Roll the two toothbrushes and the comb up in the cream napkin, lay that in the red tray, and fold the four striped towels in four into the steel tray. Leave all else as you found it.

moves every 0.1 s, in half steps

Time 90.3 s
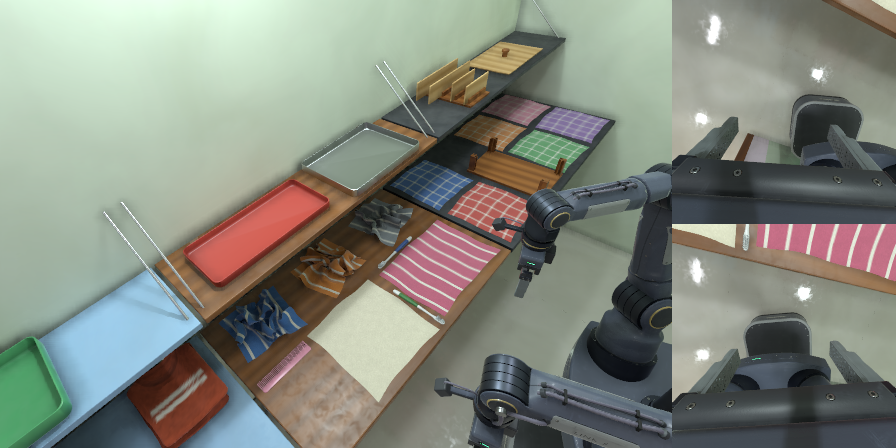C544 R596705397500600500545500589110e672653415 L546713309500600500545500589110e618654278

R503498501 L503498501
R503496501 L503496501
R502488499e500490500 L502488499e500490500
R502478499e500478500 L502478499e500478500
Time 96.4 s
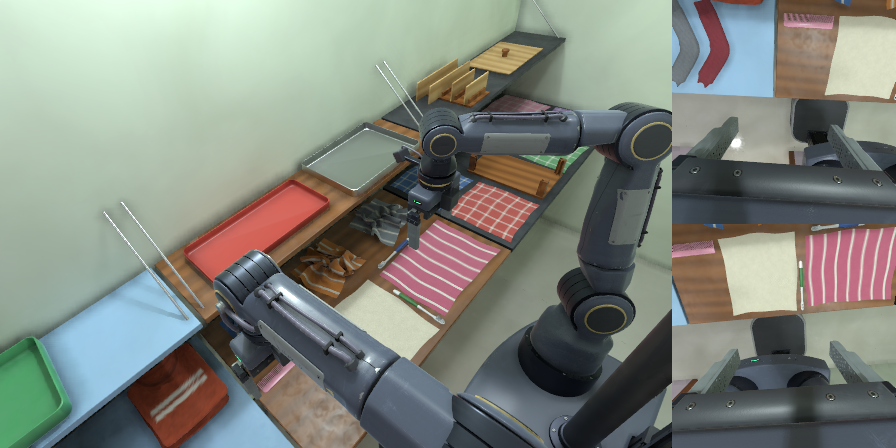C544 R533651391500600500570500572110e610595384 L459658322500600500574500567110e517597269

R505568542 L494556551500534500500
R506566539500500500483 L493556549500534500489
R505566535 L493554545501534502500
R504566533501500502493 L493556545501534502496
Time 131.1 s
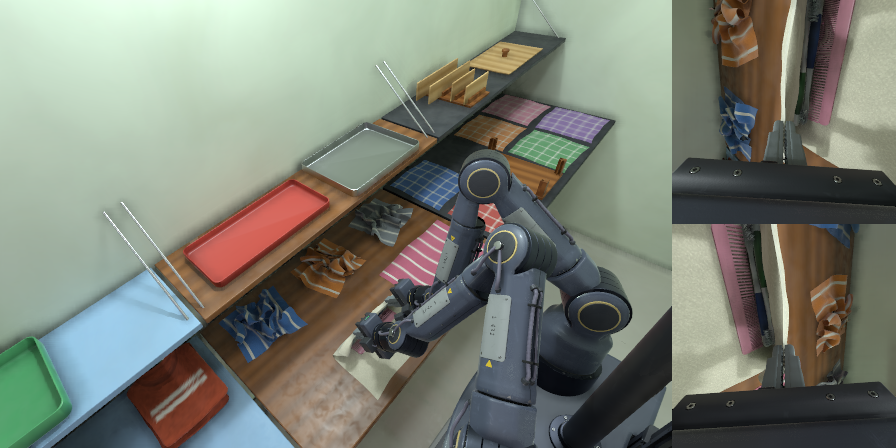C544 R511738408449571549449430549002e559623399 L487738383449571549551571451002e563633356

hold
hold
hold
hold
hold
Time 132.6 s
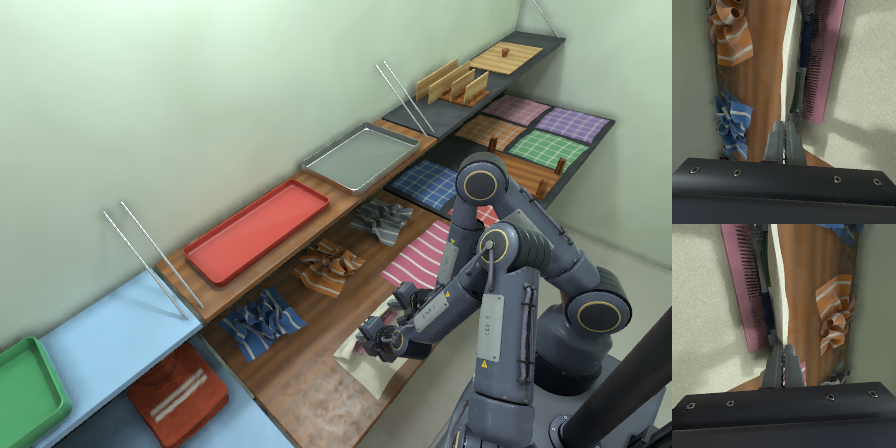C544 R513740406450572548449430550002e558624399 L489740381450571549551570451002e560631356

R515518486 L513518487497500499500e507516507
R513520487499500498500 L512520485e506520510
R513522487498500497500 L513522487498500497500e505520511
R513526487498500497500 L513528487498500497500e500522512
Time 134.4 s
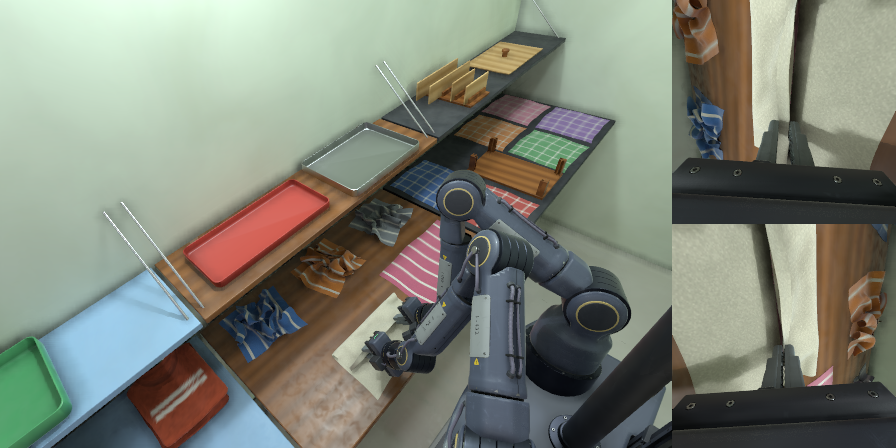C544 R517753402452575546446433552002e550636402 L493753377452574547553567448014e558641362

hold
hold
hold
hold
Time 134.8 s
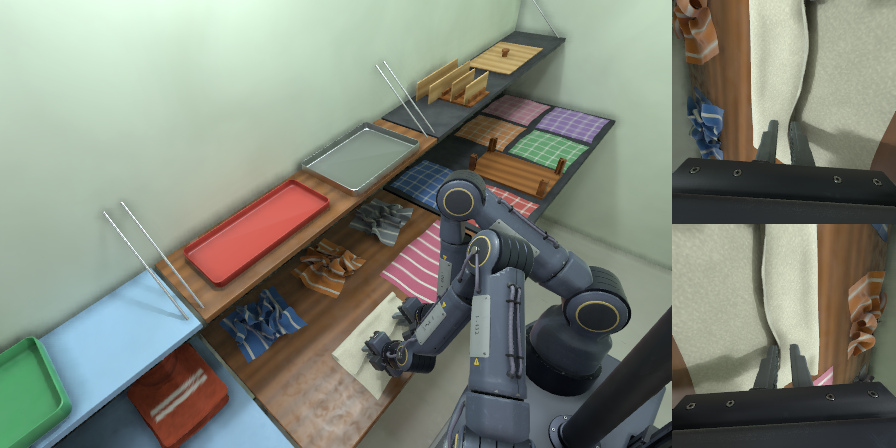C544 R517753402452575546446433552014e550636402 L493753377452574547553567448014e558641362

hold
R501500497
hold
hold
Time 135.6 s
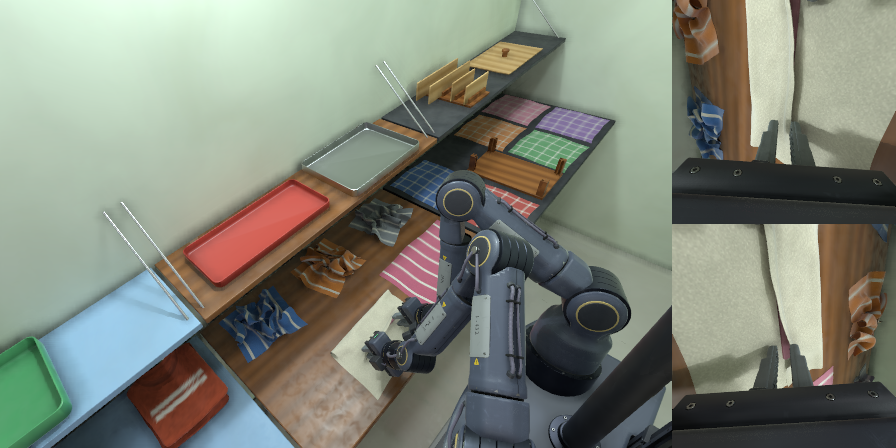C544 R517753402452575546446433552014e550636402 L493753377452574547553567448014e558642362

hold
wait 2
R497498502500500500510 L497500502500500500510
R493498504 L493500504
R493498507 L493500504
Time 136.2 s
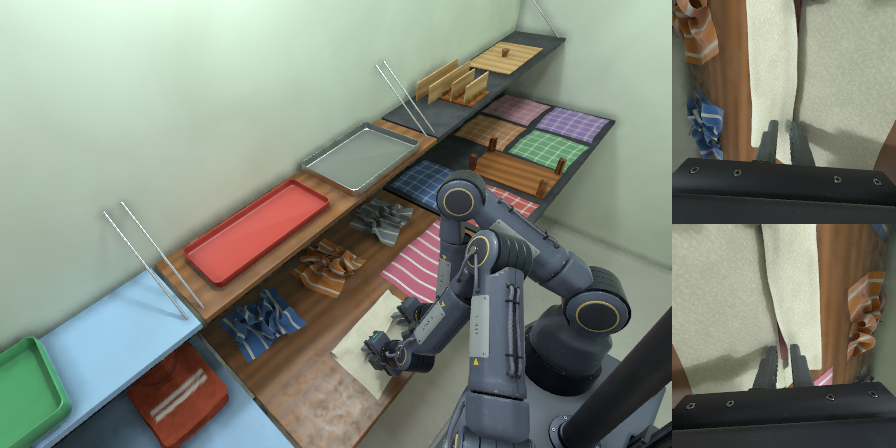C544 R516753403452575546446433552022e550636402 L492753378452574547554567448019e558642362

R495500503 L496502505
R495502503 L496502505
R495502503 L496502505
R496500505e496500493 L495500503
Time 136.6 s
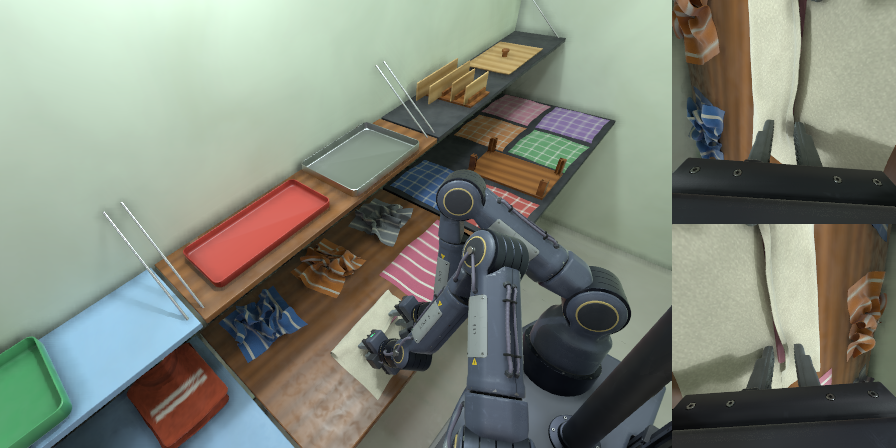C544 R515754404452575546446434552024e550636402 L491754379452574547554567448024e556642362

R493500504e496498493 L493500504
R492498505e499500498 L492500505
R493500507 L493500507
R494498509 L493498507
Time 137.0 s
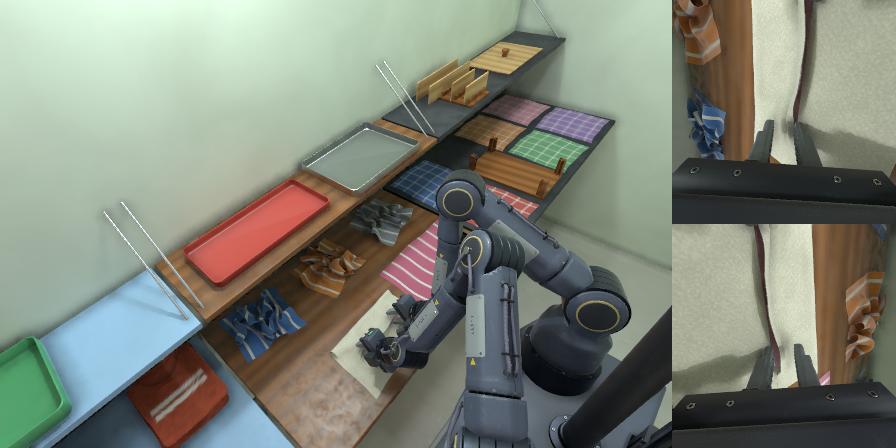C544 R514754405452575546446434552024e550636402 L490754380452574547554567448024e555642363

R491498508 L491498508
R489498509 L489498509
R489500509 L487498510
R489500509 L487498510
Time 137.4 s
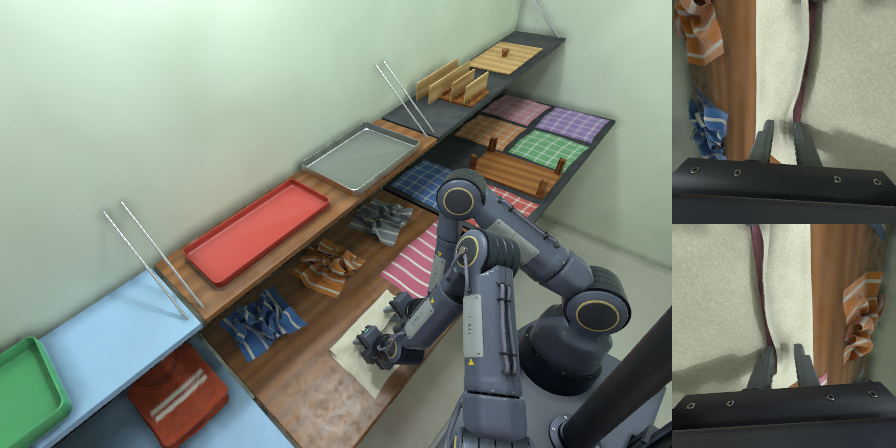C544 R512754407452575546446434552024e551636402 L487754383452574547553567448024e553642363

R489498509 L489498509
R493498507 L494498506
hold
hold
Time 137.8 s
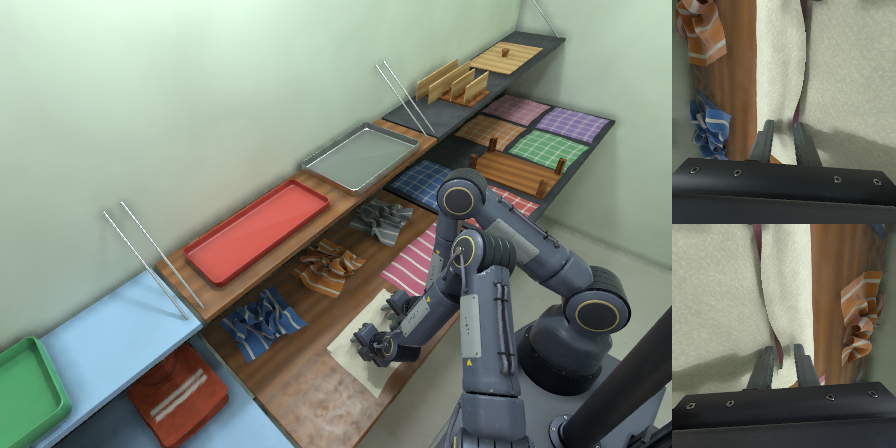C544 R510754409452575546446434552024e551636403 L486754384452574547554567448024e551642363

R501498497
hold
R506498491 L506498494
R514496484 L515496486
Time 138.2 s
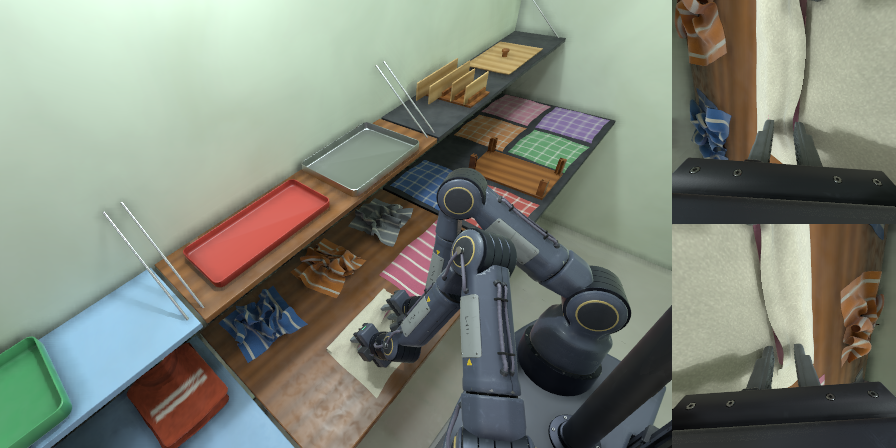C544 R510754409452575546446433552024e551636403 L486754384452574547554567448024e552642363

R519494481 L519494481
R517490485502500499509 L515492483500500500509
R511486491498500497500 L510488489496500498500
R504482495492500491517 L505482497492500491517
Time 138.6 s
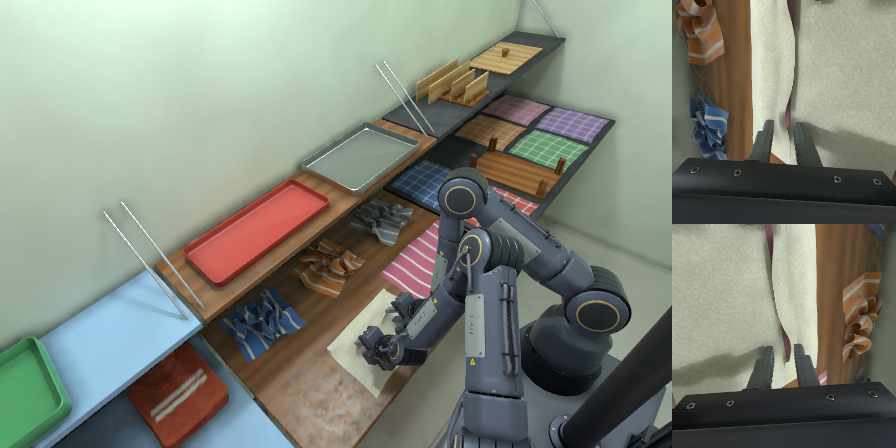C544 R513752406452575546446434552024e551634402 L489752381452575546554566448031e554640362

R500476500487500487500 L502474499487500487500
R498470501487500487521 L497470499486500485509
R500474500489500486500 L499474498487500487500
R502478499488500484507 L500478500487500487507
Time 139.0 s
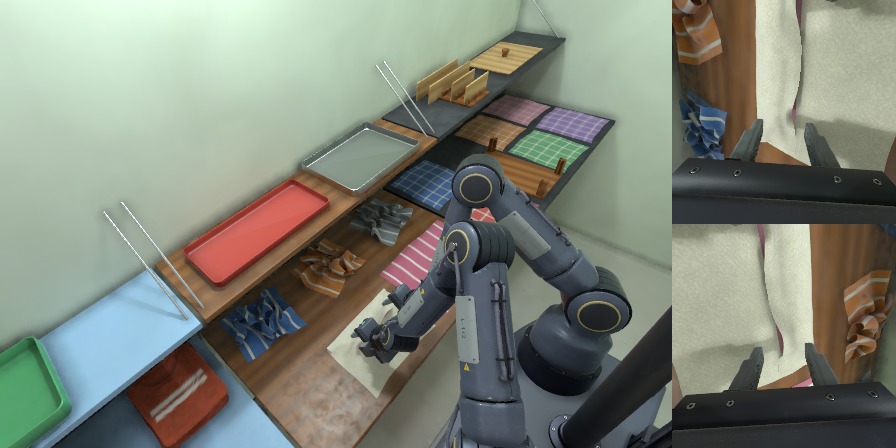C544 R513747406460583539440444557050e557624399 L489747381460583539560556442050e544627355

R497486499485500483500 L499486503486500485500
R496494500483500485507e494474449 L496494505485500483507
R495498503485500483500e484482441 L495498508485500483500
R490498504487500487500e486492459 L495498508486500485500
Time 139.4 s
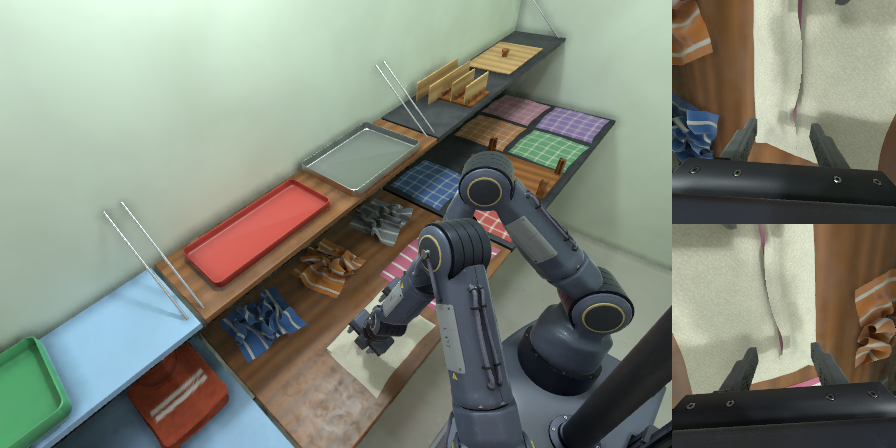C544 R513746407469590530435457562064e557619389 L488746382468590531564544438064e531619349

R486498504488500489507e500502500 L496498509487500487507
R485500507487500487500e518516559 L494498513486500485500
R485500507485500483507e533528597 L492498517485500483507
R486500508483500480500e533538597 L490498518485500483500
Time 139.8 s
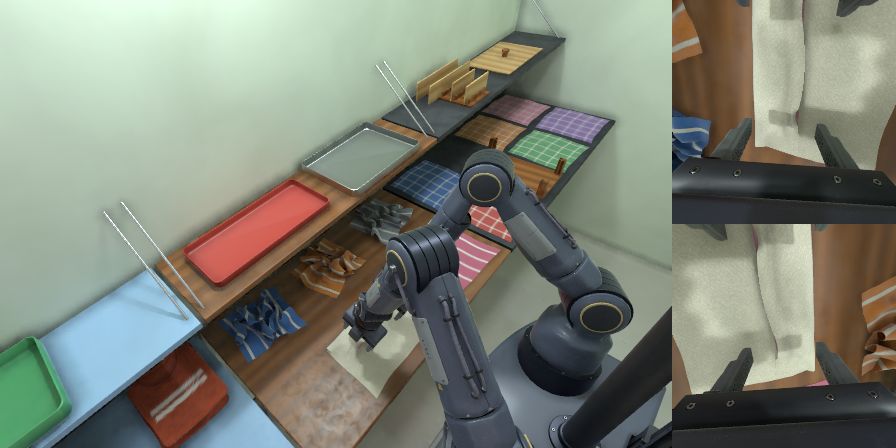C544 R509745408479595521431470566078e560621397 L487745385479596520569529433078e517618344

R484500508483500480507 L491498520484500482507
R484498505482500483500 L492498517484500482500
R484498505482500483507 L493498516484500482507
R489498505482500483500 L495500510484500482500
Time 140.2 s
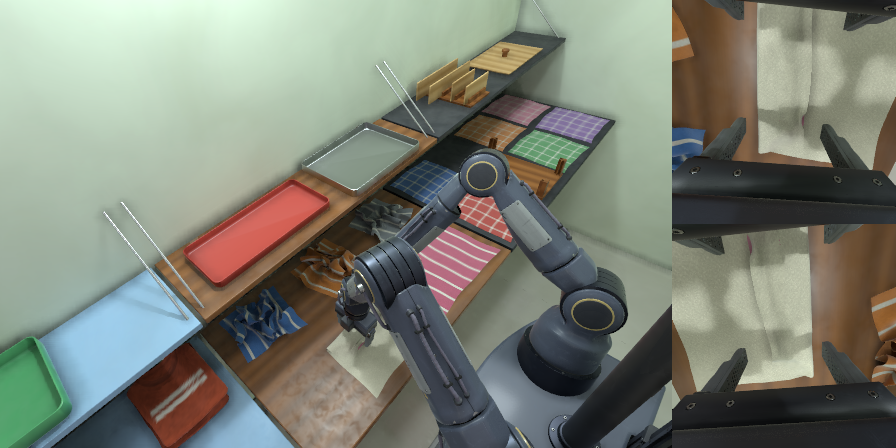C544 R506745410492599508429488569092e563629410 L485745389491599508571512431092e505622341

R492500505484500482500 L496500509484500482500
R495504503490500487500 L496504505490500487500
R497512502 L499512503
R499520498 L500520500
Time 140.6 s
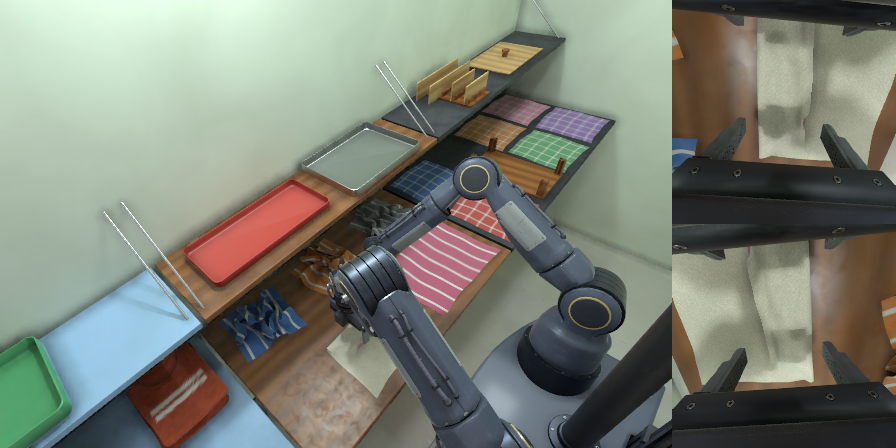C544 R504747411501600500428501570092e562635414 L484747390500600500572500430092e499627342

R500524500 L500524500
R500518500 L500520500
R500508500 L500508500
hold
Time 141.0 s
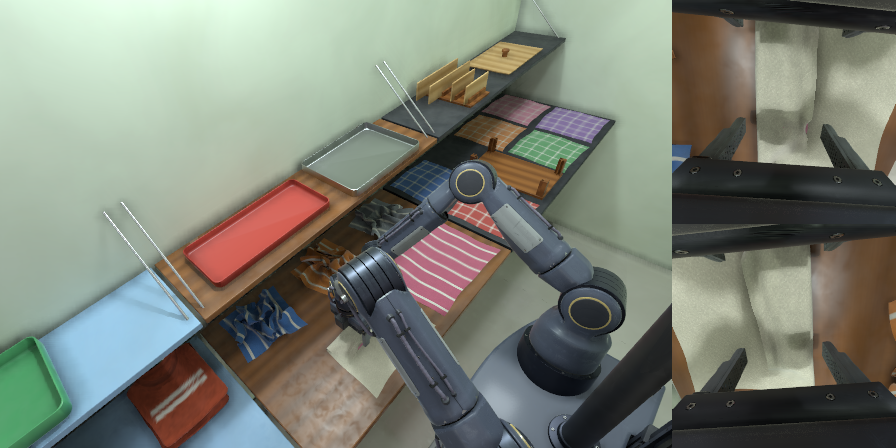C544 R504750411500600500428500570092e560638415 L484751390500600500572500430092e499630344

hold
R502512499 L501512497
R502524499 L500524500
R500528500 L500528500
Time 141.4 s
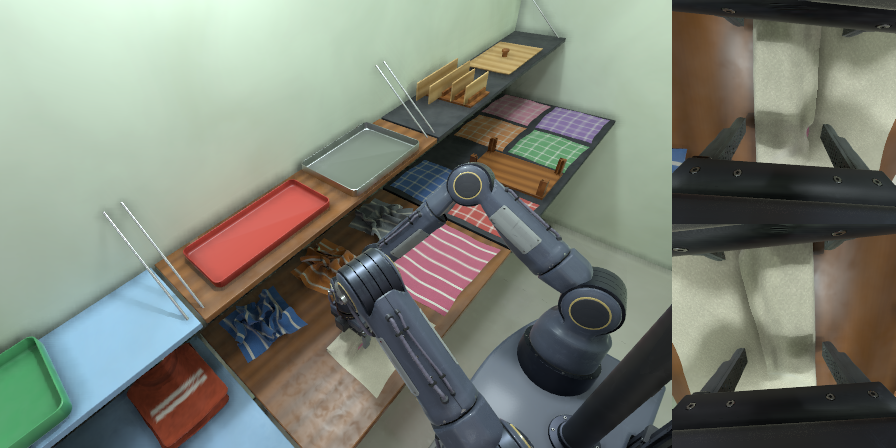C544 R504753411500600500428500570092e559639415 L484753390500600500572500430092e498632345

R500520500 L500520500
R502514499 L501514497
R502510499 L499510498
R500506500 L500506500
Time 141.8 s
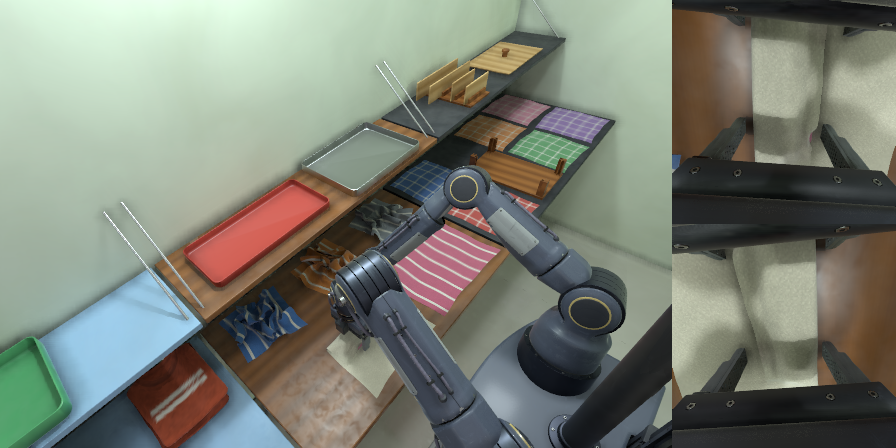C544 R504757411500600500428500570092e558642415 L483757390500600500572500430092e497634346

R500504500498500501495 L502504499500500500494
R502502499 L503502498
R504500495 L505500497
R504498495 L504498495
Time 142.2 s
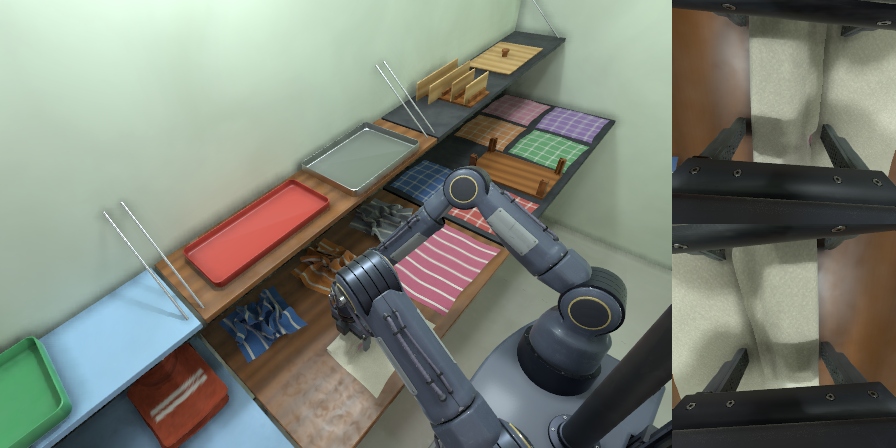C544 R504758411500600499428501570087e558642416 L484757390500600500572500430086e497635346

R504498495502500499495 L504498495
L504498495500500500495
R504498495500500500495
R505498497 L503498498500500500495
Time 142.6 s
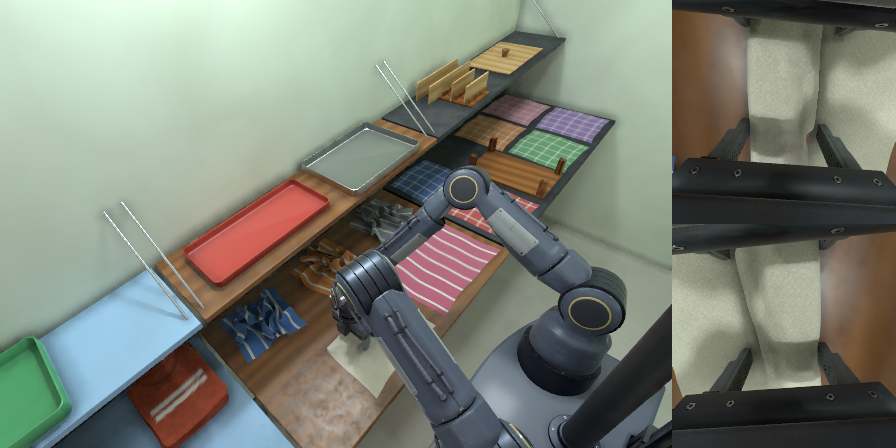C544 R505757410500600500428500570078e558642415 L484757390500600500572500431076e498634346

R504498495500500500495 L505498497
R504498495 L504498495500500500495
R504498495500500500495 L504498495
R505498497 L504500495500500500495
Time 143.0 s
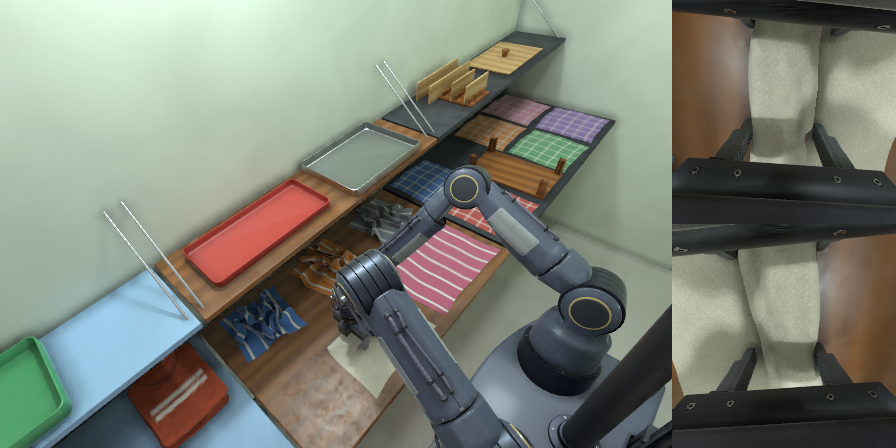C544 R505757410500600500428501570068e558641415 L485757389500600500572500431066e498634346

R505498497500500500495 L504500495
L502498496500500500495
R501500497500500500494
L502498499500500500497
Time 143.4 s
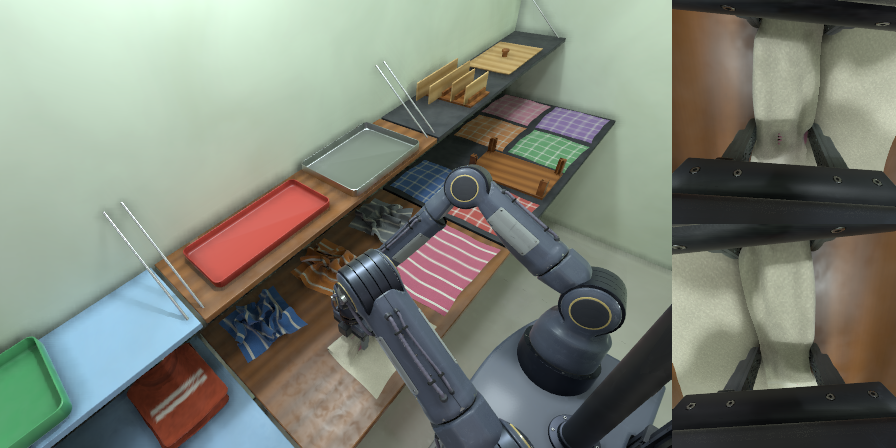C544 R505757409500600500428501570058e558641415 L485757389500600500572500430058e498634346

hold
R502498499
R502498499501500502496 L502498499501500502495
R503498498
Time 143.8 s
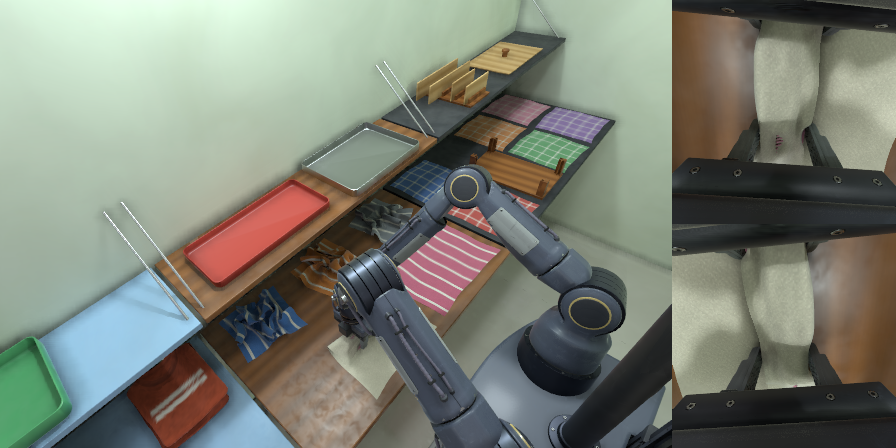C544 R505757409500600500428500570054e558641415 L486757389500600500572500430053e498634346

R505498497500500500495 L502498496500500500496
R504498495 L502500496
R504498495500500500496 L504500495500500500495
R504500495 L504498495
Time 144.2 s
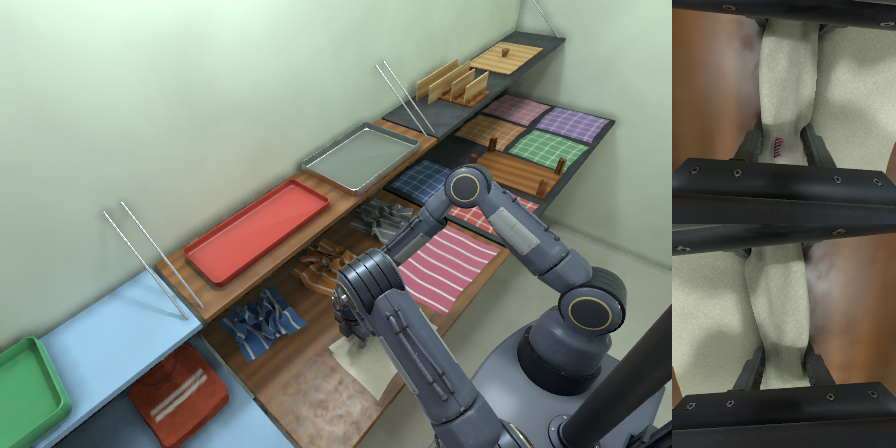C544 R506757409500600500428500570045e558640415 L486757388500600500572500430044e498633346

R505500497500500500495 L504498495500500500496
R504498495 L505498497
L505500497
R502498496
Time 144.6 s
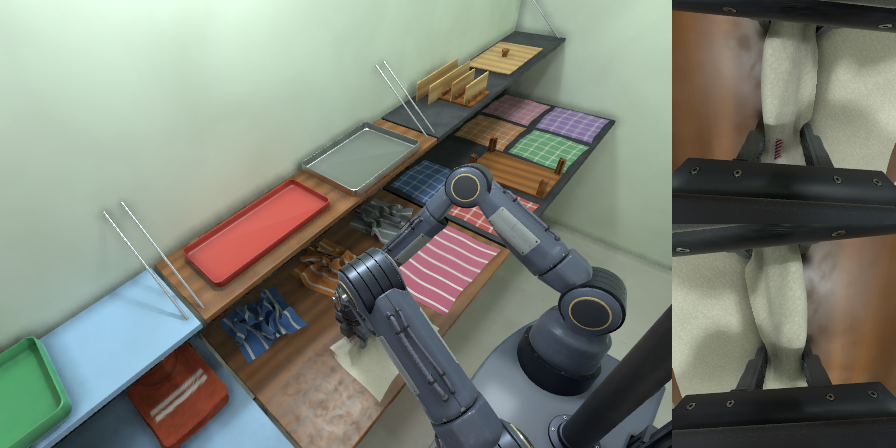C544 R507757408500600500428500570040e559640415 L487757388500600500572500430040e499633346

hold
L501498497
hold
R502500499500500500496 L502498499500500500496
L502498499
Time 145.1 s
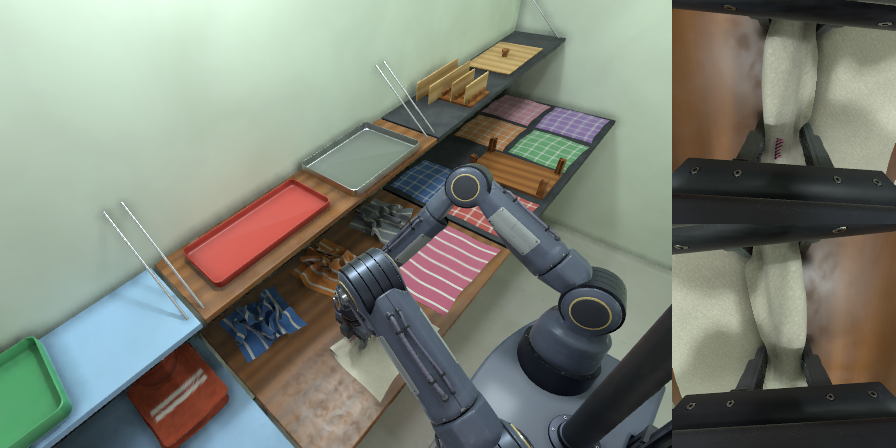C544 R507757408500600500428500570040e559640414 L487757388500600500572500430040e499633346

R503498498 L503498498
R504498495500500500496 L504498495
L504498495500500500496
R503498498500500500496
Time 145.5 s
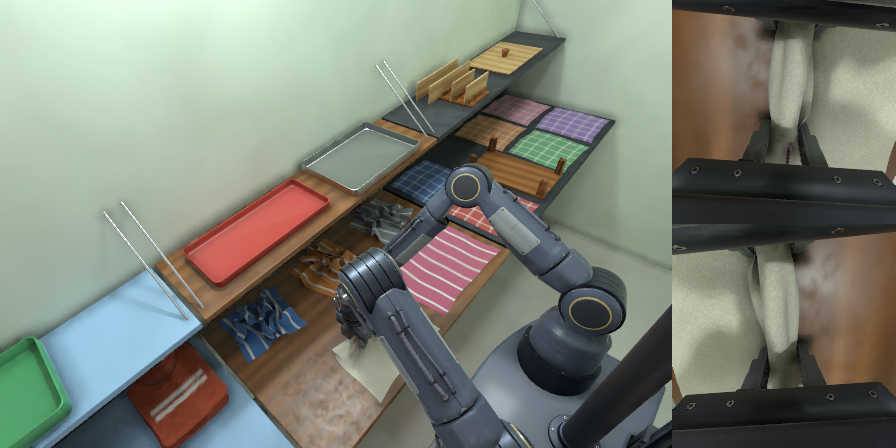C544 R507757408500600500428500570029e559640414 L487757387500600500572500430033e499633346

R503498498 L503500498500500500496
R503500498500500500496
L502500499500500500496
R502500499500500500496 L501498497
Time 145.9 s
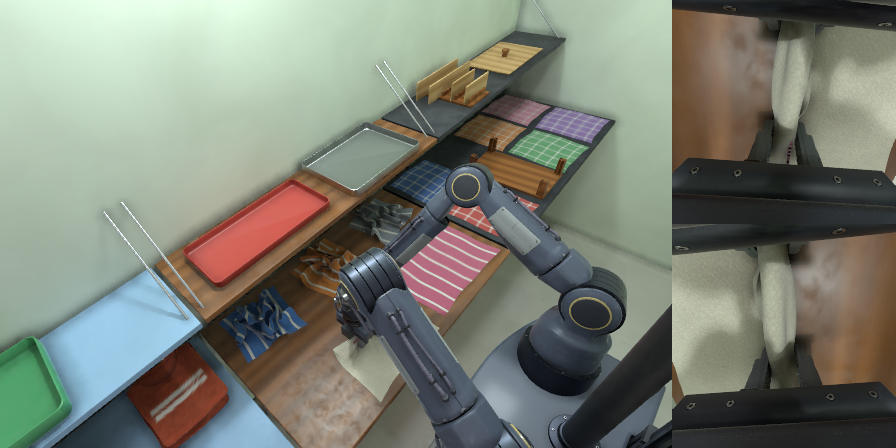C544 R507757408500600499428501569026e559640414 L487757387500600500572500430025e499633346

L501498497500500500496
hold
L502498499501500502496
R502498499500500500496
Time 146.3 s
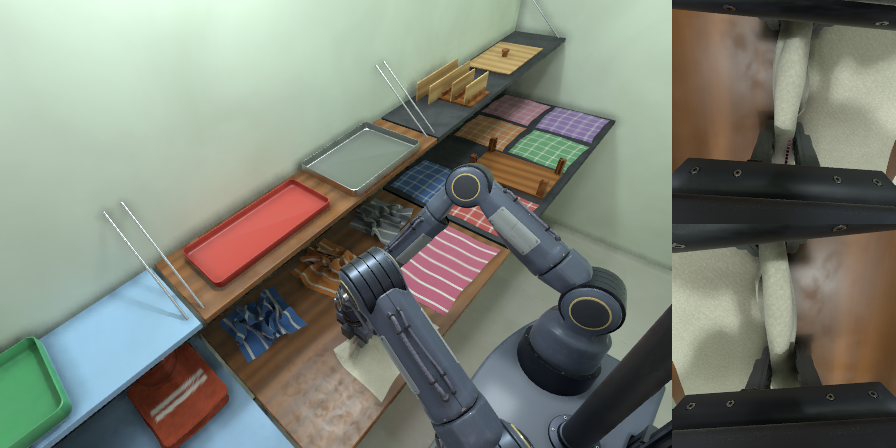C544 R507757408500600499428501569026e559640415 L487757387500600501572501430021e499632346

L502500499500500500496
hold
hold
hold
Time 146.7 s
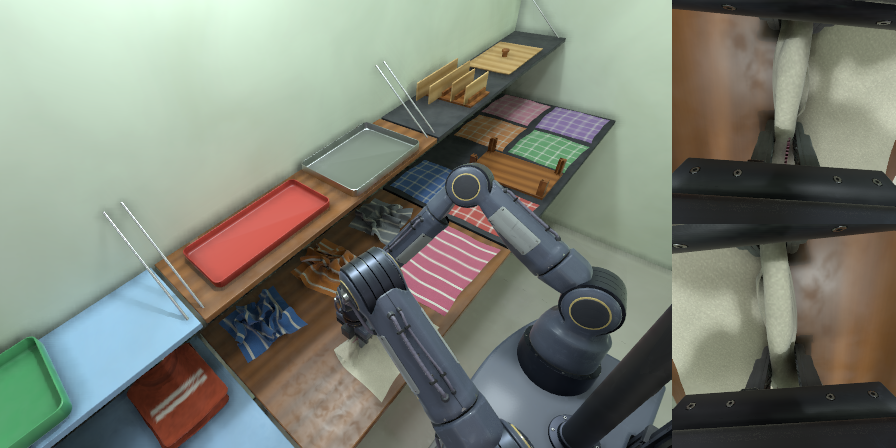C544 R508757408500600499428501569025e559640415 L487757387500600500572500430020e499632346

hold
hold
hold
hold
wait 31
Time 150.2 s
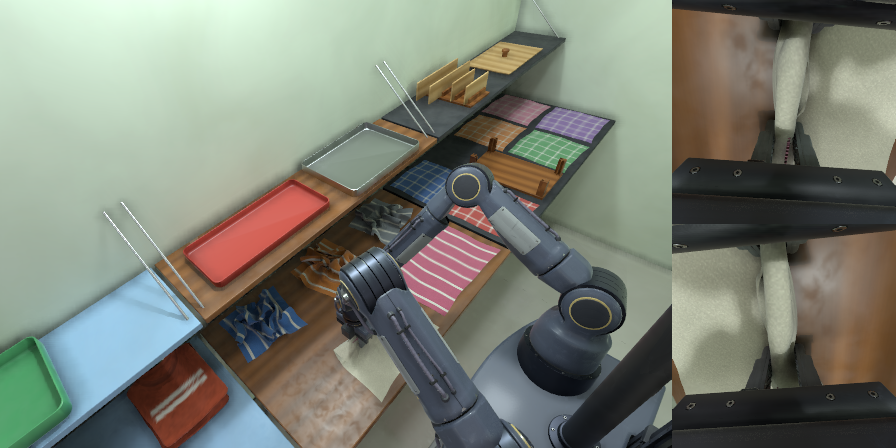C544 R508757408500600499428501569025e559640415 L487757387500600500572500431020e499632346

L501500497e476508489
Le457514477
Le446520470
Le444524467
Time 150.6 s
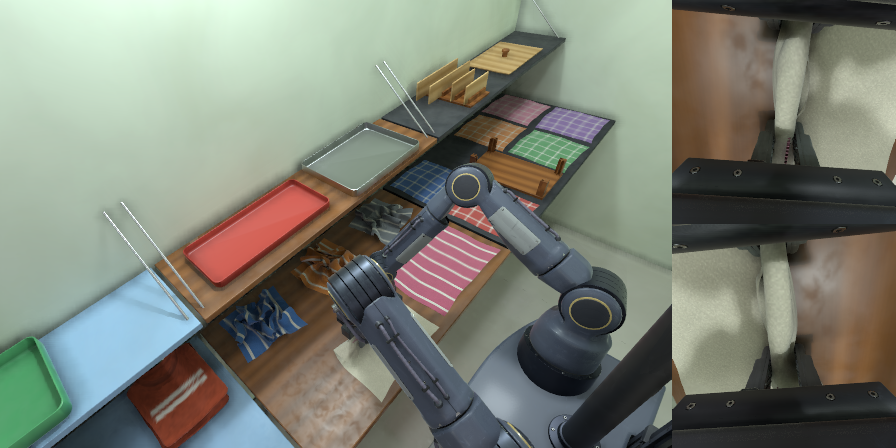C544 R508757408500600499428501569025e559640415 L487757387500600500572500430020e493634342

Le444528467
Le444532464
Le443540462
Le443546462
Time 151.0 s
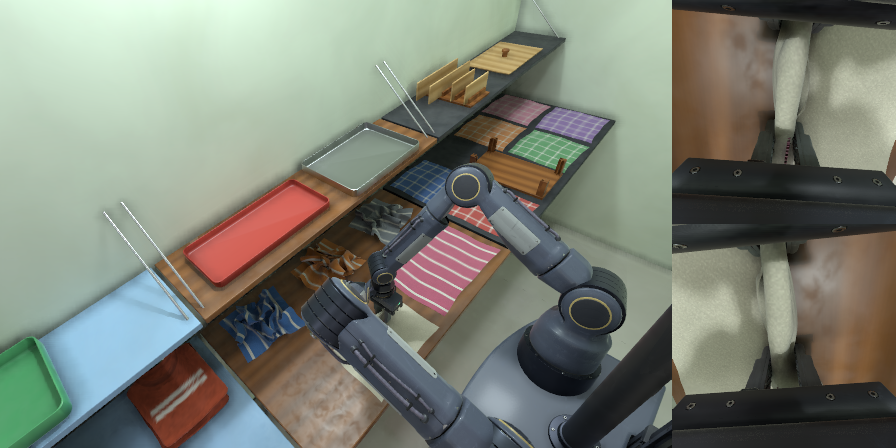C544 R508757408500600499428501569025e559640415 L487757387500600500572500430020e481640335

Le445552461
Le447558460
Le450568461
Le453572459
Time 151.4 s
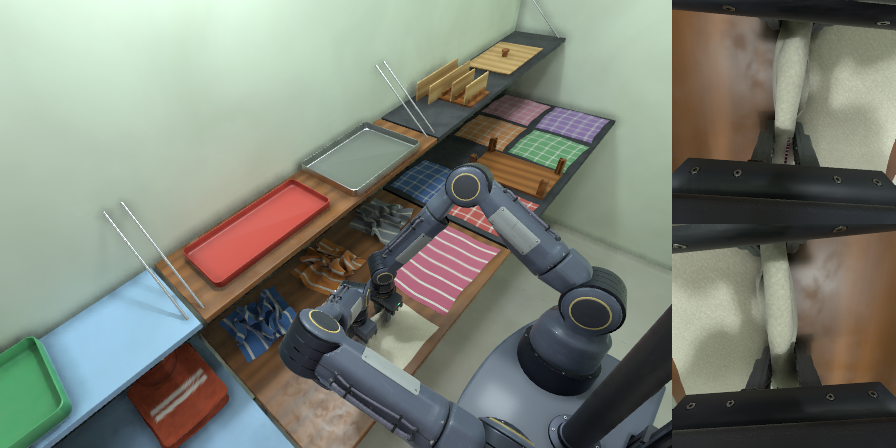C544 R508757408500600499428501569025e559640415 L487757387500600500572500430020e471651327

Le458580460
Le464586461
Le471592464
Le479596471
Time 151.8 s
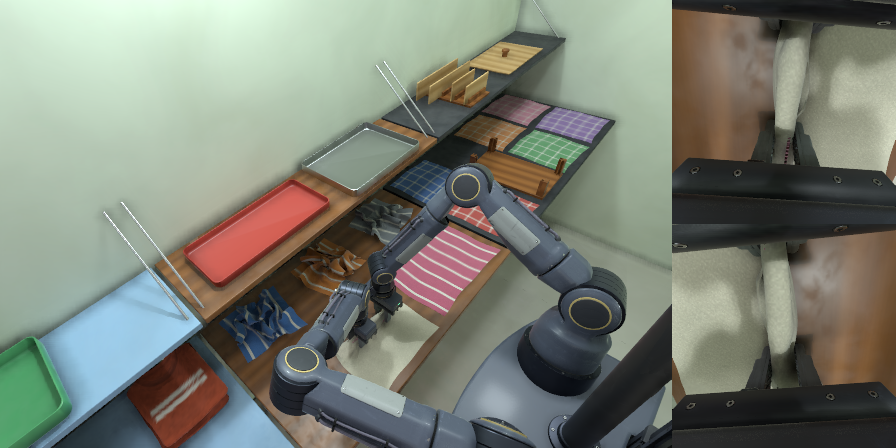C544 R507757407500600499428501569025e559640414 L487757387500600500572500430020e463668319

L502500499e487600472
Le496600479
Re491494489 Le502582485
Re478482469
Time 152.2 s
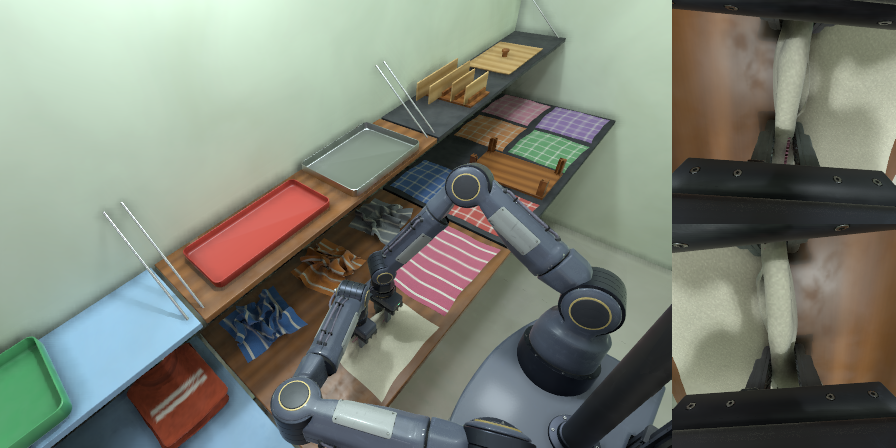C544 R507757408500600499428501569025e558639414 L487757387500600501572500430020e461686314

Re471480454
Re471478450
Re470482448
Re473486449
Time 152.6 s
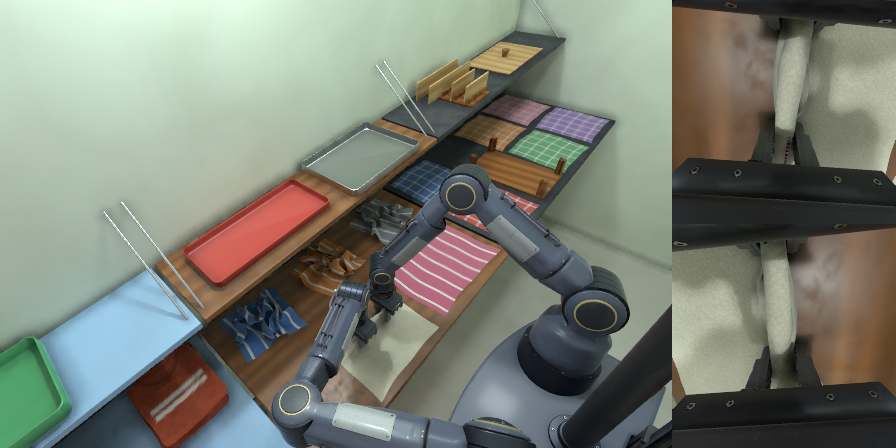C544 R507757407500600499428501569025e553634404 L487757387500600501572500431020e461687314

Re474490450
Re473492449
Re474496450
R502500499503500501500e475500449
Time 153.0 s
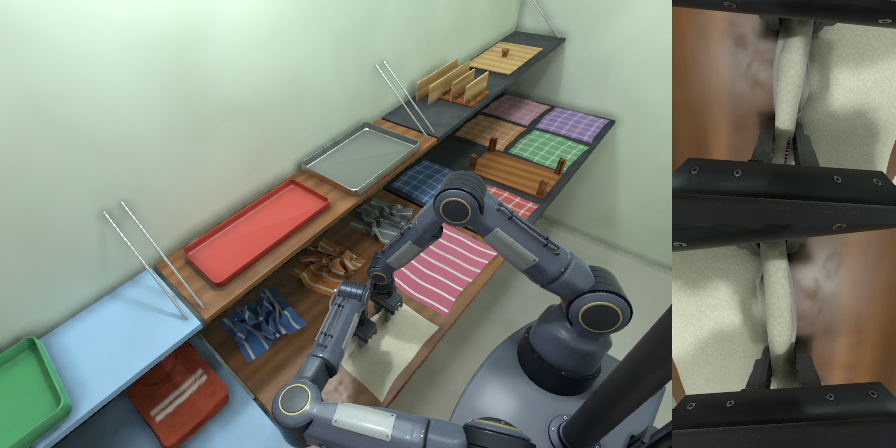C544 R507757407500600499428501569025e547632394 L487757387500600500572500430020e461687314

R500498500505500504500e483496458 L500498500503500505500
R498494501511500510500 L498496501509500511500
R498494504514500515500 L498494501513500513500
R498494504514500515500 L499492503514500515500
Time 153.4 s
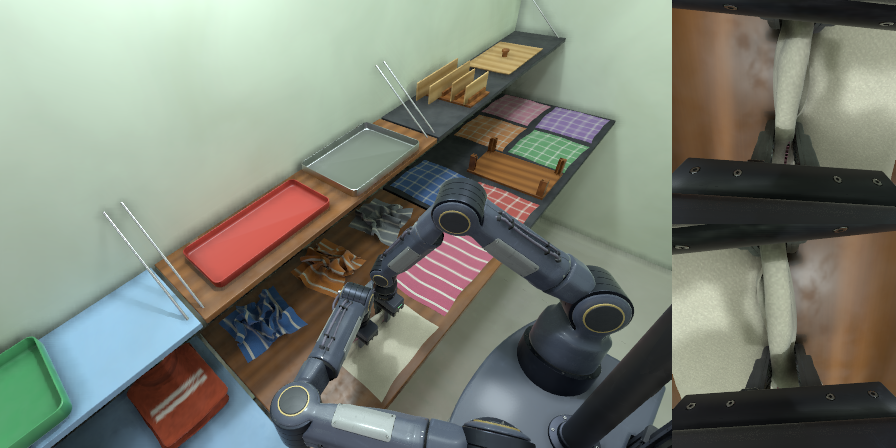C544 R507757408494600505428492569025e545630386 L487757387494600506572508431020e461686312

R498494504514500515500 L498492504514500515500e497496492
R499494503514500515500 L498494504514500515500e497500492
R499494503514500515500 L499494503514500515506
R499494503514500515500 L498494501514500515500
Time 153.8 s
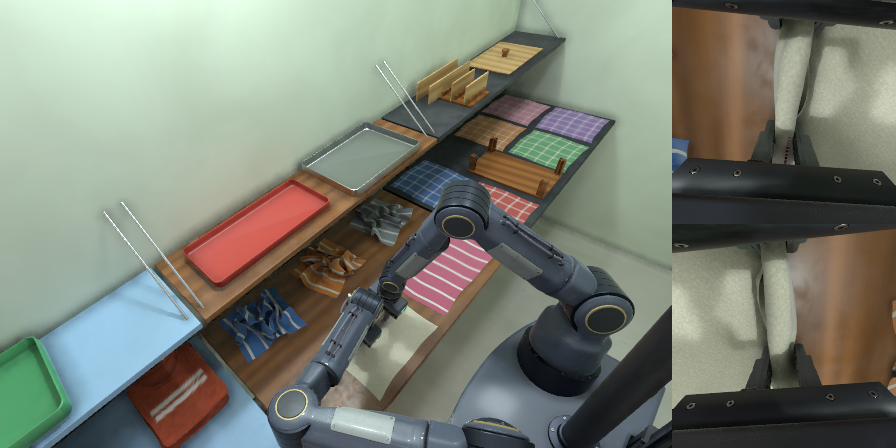C544 R506756409484598515430478568025e545628381 L486756388484597516570522432020e460686310

R498494504514500515500 L497494502514500515500
R497496502514500515500 L497496502514500515500
R498496504514500515500 L498496504512500516500e500506496
R499494503514500515500 L498494504512500516500
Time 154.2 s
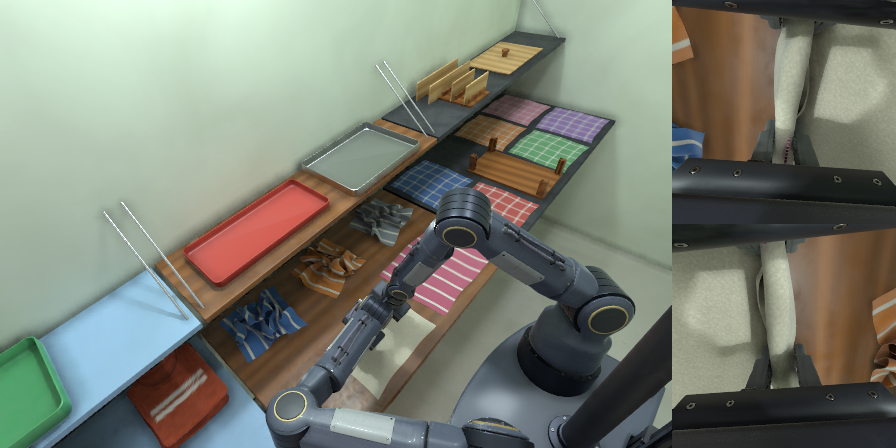C544 R505755409474593524433464565025e543628375 L485755389474593525567536435020e460685309

R499494503516500514500 L499494503514500515500
R499496503516500514500 L498496501514500515500
R498494504514500515500 L498494504514500515500
R498496504514500515500 L498494504514500515500
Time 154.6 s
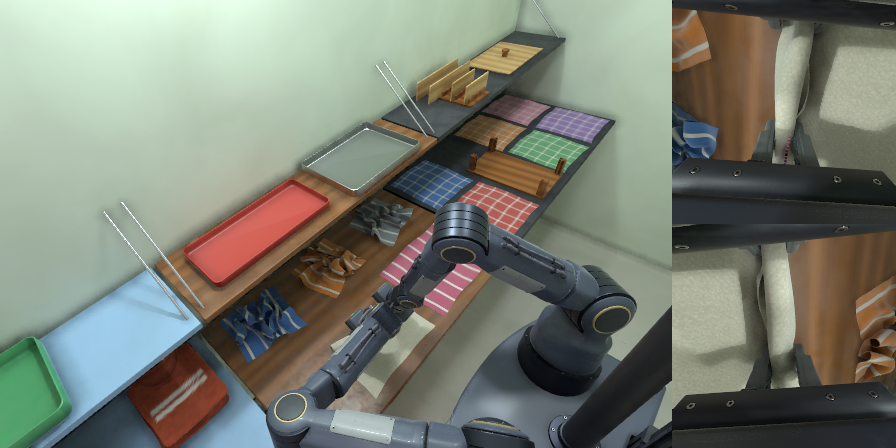C544 R505754410465587534437451560025e541630367 L485754389465587534563549440020e460686309

R499496503514500515500 L498496504514500515500
R499496503514500515500 L498496501514500515500e502514499
R499494503514500515500 L499494503514500515500
R499496503514500515500 L499496503514500515500
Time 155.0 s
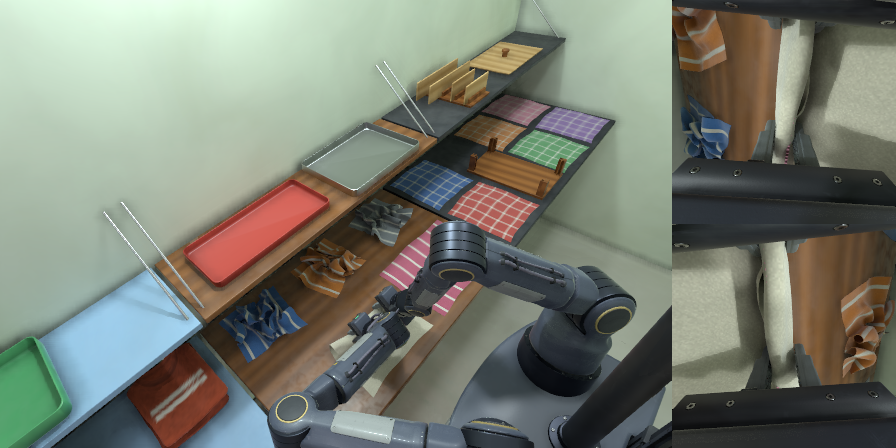C544 R504754411456579542443439555025e538634359 L484754390456579543557561445020e460688308

R498496504514500515500 L498496504514500515500
R498496504514500515500 L498496504514500515500
R499496503514500515500 L498496504511500514500e503516501
R499496503514500515500 L498496501509500511500
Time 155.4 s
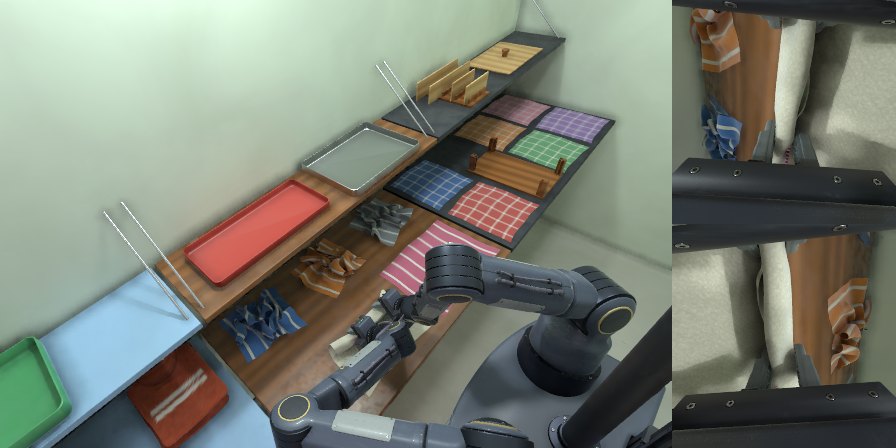C544 R503753411448570549450428549025e535640352 L483753391449570550550572452020e460691309

R498496504514500515500 L498496501510500513500e503500508
R498496504514500515500 L499496503515500517500e504446545
R500496504514500515500 L500496504516500518500e517390588
R500496504514500515500 L499496506515500517500e542370616
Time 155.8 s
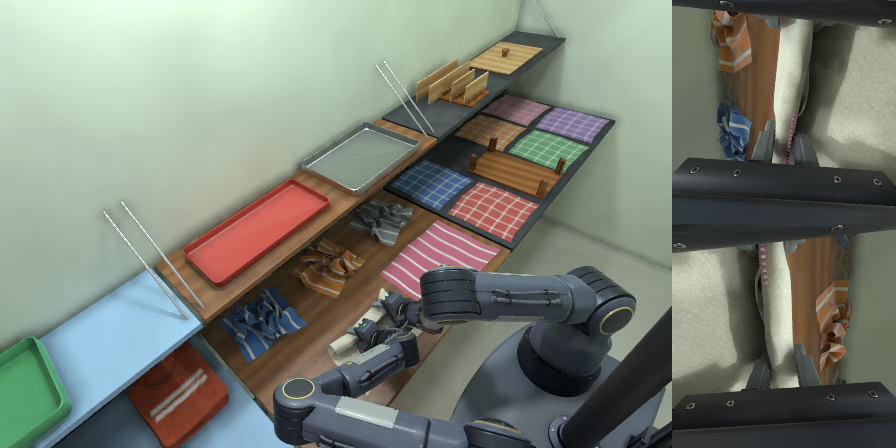C544 R503752412442559556458419541025e533647346 L483753391442559556542581459020e462681317

R498496504514500515506 L498496504514500515500e560388615
R497498502514500515500 L497496502514500515500e572414608
R497496502514500515500 L497494502513500513500e573444591
R499496503514500515500 L498494504513498513500e570468579
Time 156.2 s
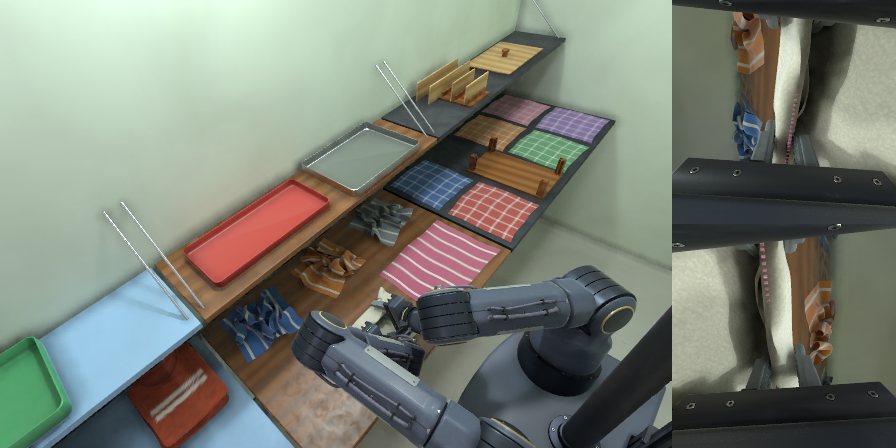C544 R502752413436547561466412533025e531656340 L482752392437546562533589468020e475662339

R499498503511500510500 L499496503509498511500e545486550
hold
L502498499501500502500
hold
